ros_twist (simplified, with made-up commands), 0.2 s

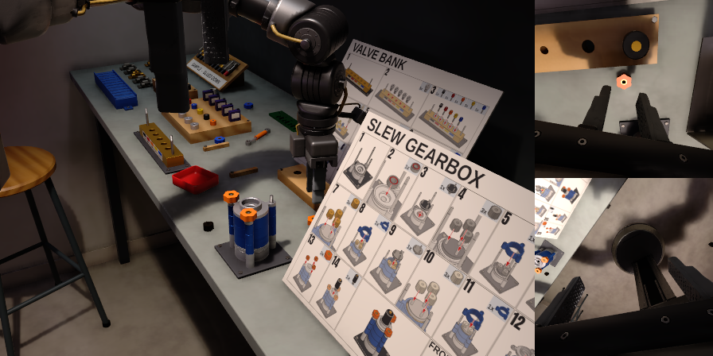R 367 -19 444, 0 0 -100, -25 -97 0, 110. L 545 451 73, 0 0 -100, 7 -100 0, 34. Camera 385 -447 567, 7 89 -46, 100 -9 -1

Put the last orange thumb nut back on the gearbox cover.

right_twist: {linear: {x: 0.000, y: 0.000, z: 0.000}, angular: {x: 0.00, y: 0.00, z: 0.00}}
right_gripper: {position: 0.110}
left_twist: {linear: {x: 0.001, y: 0.001, z: -0.088}, angular: {x: -0.04, y: -0.01, z: 0.98}}
left_gripper: {position: 0.034}
